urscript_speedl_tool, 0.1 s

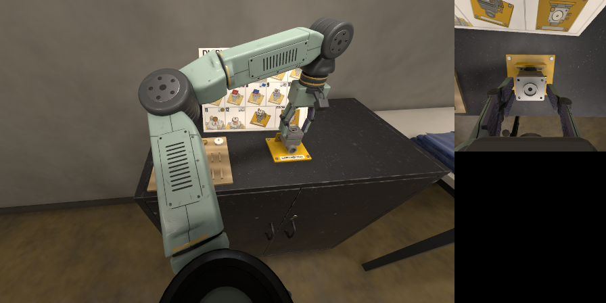R 218 326 433, -1 100 2, 99 0 10, 61. Camera 423, 0 71 71, 100 0 0

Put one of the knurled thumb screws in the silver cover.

speedl(in_tool([0.002, 0.000, -0.069, 0.00, 0.00, 0.00]), a=5)
rq_move(109)
